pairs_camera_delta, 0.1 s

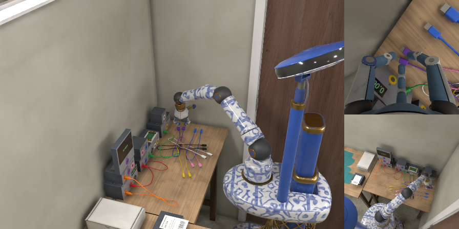R 67 50 2320, 9 59 80, -11 81 -58, 28, tips 0 -22 147, 19 11 147, -19 11 146. Base. Camera 2189, -4 -84 -54

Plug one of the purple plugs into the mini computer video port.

position x=+1 y=+2 z=+2 grip=+1 thumb thumb_x=+0 thumb_y=+0 thumb_z=+0 index index_x=-1 index_y=+0 index_z=-1 middle middle_x=+0 middle_y=+0 middle_z=+0 | base forward=+0 left=+0 turn_left=+0.0
